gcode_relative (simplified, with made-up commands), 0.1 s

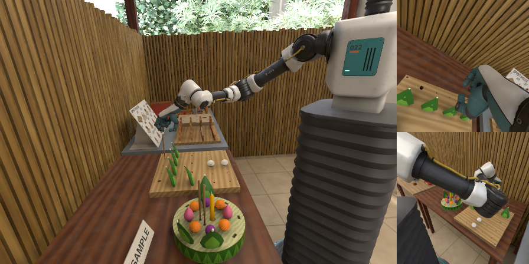R 439 -598 201, 6 -5 -100, 65 -76 8, 9, tips 18 30 106, 18 65 108, 7 43 74, -10 40 66, -21 39 60. Base. Camera 888 131 493, -62 -71 -33, -74 67 -4

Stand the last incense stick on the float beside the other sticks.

G91 G1 X-8.4 Y-23.4 Z-3.6 A-0.1 B0.0 C-2.1 S9.2
